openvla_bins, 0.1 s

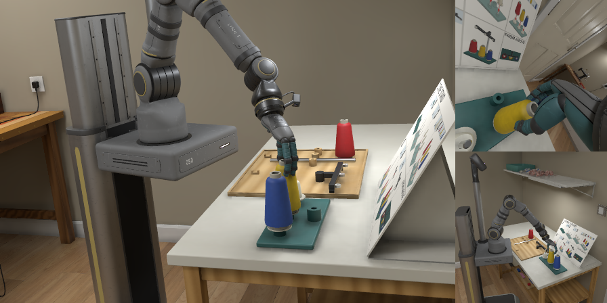R 125 34 1180, 9 96 26, 21 23 -95, 43, tips 13 10 105, 18 66 105, 3 67 105. Base. Camera 1246, -9 -96 -26

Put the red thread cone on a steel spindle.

128 120 128 128 128 128 195 128 128 128 128 129 128 128 129 128 128 128 128
